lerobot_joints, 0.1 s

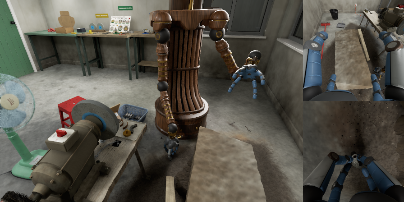R joints -39 0 35 62 0 -62 30, 462 -218 45, 0 0 -100, 90 -45 0, 50, tips 0 -14 174, 20 4 185, 0 56 178, -24 1 181. L joints 80 31 -74 135 56 -76 130, 643 197 758, 66 -56 -50, -13 -74 66, 195, tips 0 110 179, 110 0 179, 0 -110 179, -110 0 179. Torso joints 31. Base. Camera 1515 -515 1215, -86 10 -50, 13 99 -2
{"right_j1.pos": -38.6, "right_j2.pos": -0.4, "right_j3.pos": 34.7, "right_j4.pos": 61.9, "right_j5.pos": 0.1, "right_j6.pos": -61.6, "right_j7.pos": 30.3, "right_grip.pos": 26, "right_thumb_x.pos": 0.0, "right_thumb_y.pos": -14.2, "right_thumb_z.pos": 174.4, "right_index_x.pos": 19.7, "right_index_y.pos": 4.0, "right_index_z.pos": 185.3, "right_middle_x.pos": -0.2, "right_middle_y.pos": 55.5, "right_middle_z.pos": 178.4, "right_ring_x.pos": -23.9, "right_ring_y.pos": 0.7, "right_ring_z.pos": 180.7, "left_j1.pos": 79.9, "left_j2.pos": 30.8, "left_j3.pos": -74.5, "left_j4.pos": 135.2, "left_j5.pos": 56.4, "left_j6.pos": -75.7, "left_j7.pos": 129.6, "left_grip.pos": 100, "left_thumb_x.pos": 0.0, "left_thumb_y.pos": 109.7, "left_thumb_z.pos": 178.9, "left_index_x.pos": 109.8, "left_index_y.pos": 0.0, "left_index_z.pos": 178.8, "left_middle_x.pos": 0.0, "left_middle_y.pos": -109.8, "left_middle_z.pos": 178.8, "left_ring_x.pos": -109.8, "left_ring_y.pos": 0.0, "left_ring_z.pos": 178.8, "t1.pos": 30.9, "forward.pos": 0.0, "left.pos": 0.0, "turn_left.pos": 0.0}

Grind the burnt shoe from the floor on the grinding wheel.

{"right_j1.pos": -37.9, "right_j2.pos": 0.8, "right_j3.pos": 35.1, "right_j4.pos": 59.3, "right_j5.pos": -0.6, "right_j6.pos": -60.0, "right_j7.pos": 29.4, "right_grip.pos": 18, "right_thumb_x.pos": 0.0, "right_thumb_y.pos": -4.6, "right_thumb_z.pos": 168.5, "right_index_x.pos": 8.0, "right_index_y.pos": -7.6, "right_index_z.pos": 180.1, "right_middle_x.pos": -0.3, "right_middle_y.pos": 56.0, "right_middle_z.pos": 178.5, "right_ring_x.pos": -23.8, "right_ring_y.pos": 0.5, "right_ring_z.pos": 180.7, "left_j1.pos": 79.9, "left_j2.pos": 30.8, "left_j3.pos": -74.5, "left_j4.pos": 135.2, "left_j5.pos": 56.4, "left_j6.pos": -75.7, "left_j7.pos": 129.6, "left_grip.pos": 100, "left_thumb_x.pos": 0.0, "left_thumb_y.pos": 109.7, "left_thumb_z.pos": 178.9, "left_index_x.pos": 109.8, "left_index_y.pos": 0.0, "left_index_z.pos": 178.8, "left_middle_x.pos": 0.0, "left_middle_y.pos": -109.8, "left_middle_z.pos": 178.8, "left_ring_x.pos": -109.8, "left_ring_y.pos": 0.0, "left_ring_z.pos": 178.8, "t1.pos": 30.9, "forward.pos": 0.0, "left.pos": 0.0, "turn_left.pos": 0.0}
